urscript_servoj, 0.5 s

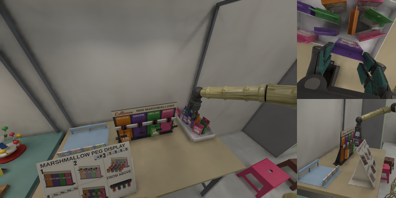R joints 118 50 45 98 -74 -66 114, 771 -365 171, 1 0 -100, -97 -23 -1, 69. Torso joints 672. Base. Camera 139 -1 760, 84 0 -55, 0 -100 0
servoj([2.0679, 0.8752, 0.7858, 1.7023, -1.2888, -1.1529, 1.9842])
rq_move(98)
set_torso([0.672])
set_base([0.000, 0.000, 0.0000])

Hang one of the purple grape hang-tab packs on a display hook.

servoj([2.1807, 0.9055, 0.8007, 1.7738, -1.2523, -1.2440, 1.9783])
rq_move(102)
set_base([0.000, 0.000, 0.0002])
